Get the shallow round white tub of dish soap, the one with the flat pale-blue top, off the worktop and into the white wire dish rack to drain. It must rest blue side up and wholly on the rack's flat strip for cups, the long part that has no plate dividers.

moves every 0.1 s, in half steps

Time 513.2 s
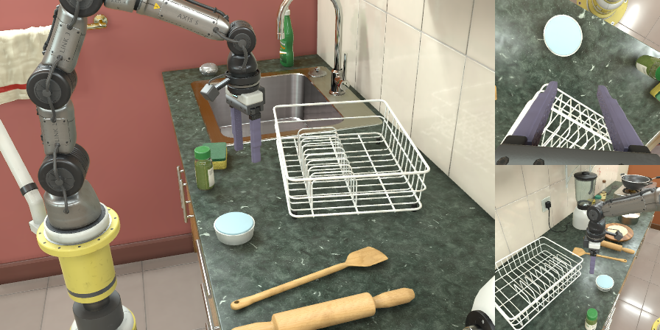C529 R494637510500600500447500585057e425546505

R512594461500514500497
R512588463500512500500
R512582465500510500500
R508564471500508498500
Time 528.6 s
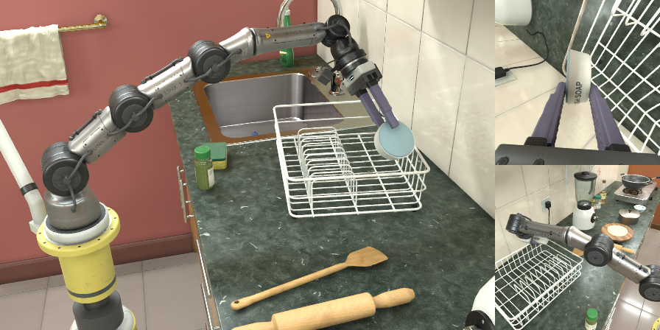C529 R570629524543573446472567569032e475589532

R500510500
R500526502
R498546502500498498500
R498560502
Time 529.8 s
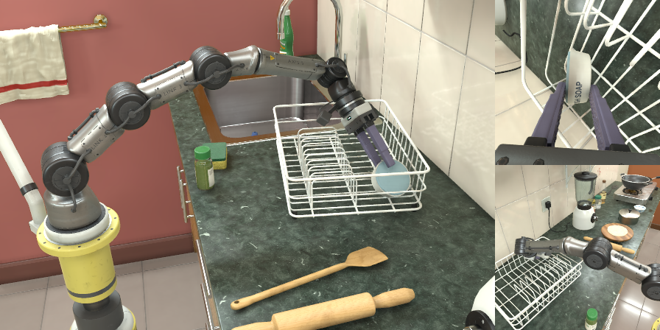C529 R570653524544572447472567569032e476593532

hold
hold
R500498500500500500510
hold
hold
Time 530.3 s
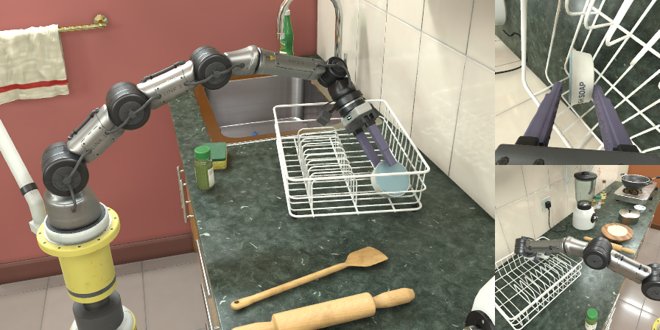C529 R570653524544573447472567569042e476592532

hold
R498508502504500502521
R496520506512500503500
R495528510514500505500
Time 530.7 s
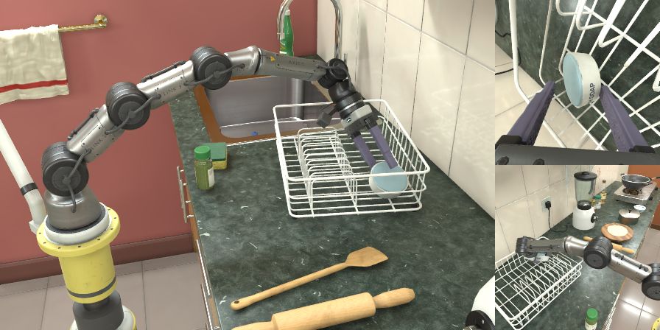C529 R570656525543576451471563572064e476592531

R495530514512500505500
R495526516510500505500
R493516516508500504500
R493508518506500502500
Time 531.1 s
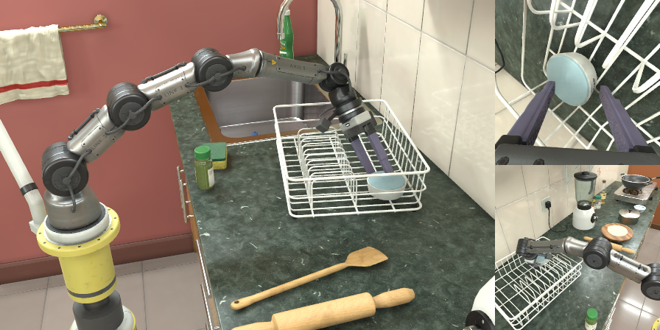C529 R568660528540581457469557577063e476593531

R493500520
R491486519
R489462519
R489438517
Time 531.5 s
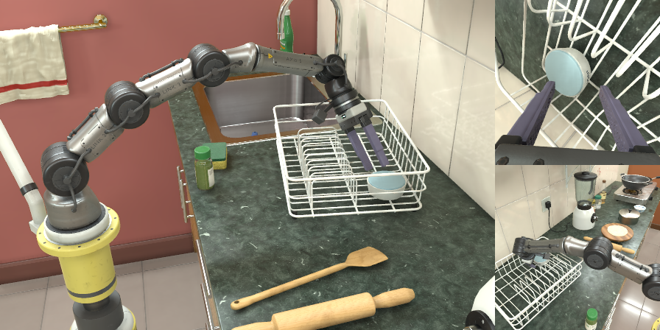C529 R566655532540581457469556577063e475591533

R491418515
R491412511
R490416509
R492432506
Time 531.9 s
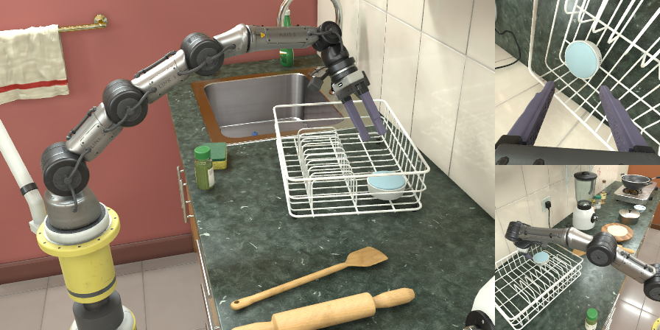C529 R564636535540581457469556577063e472585533

R496454504
R498474502
R498490502
hold
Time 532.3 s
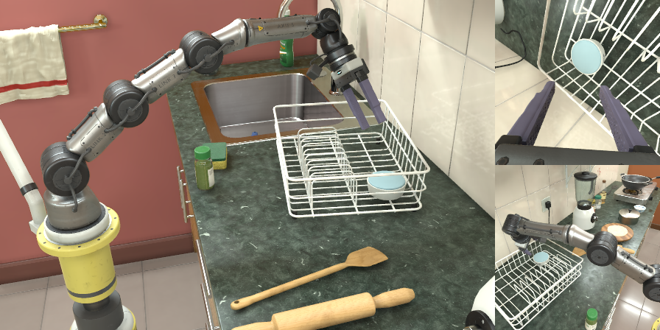C529 R564632535540581457469556577063e472585534

hold
hold
hold
hold
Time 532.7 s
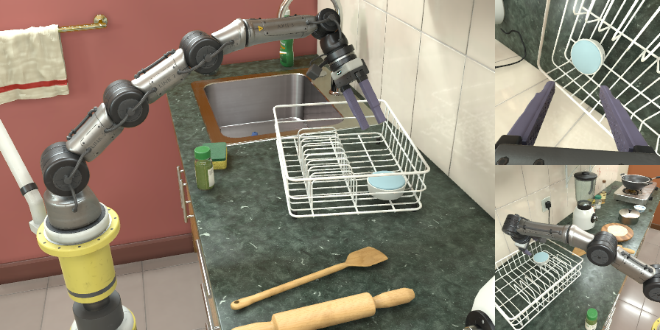C529 R564632535540581457469556577063e472585534

hold
hold
hold
hold
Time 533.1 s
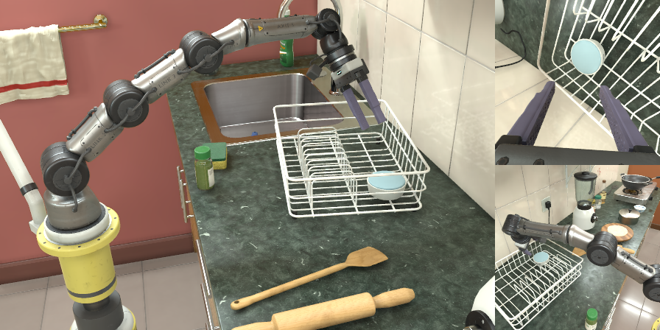C529 R564632535540581457469556577063e472585534

done
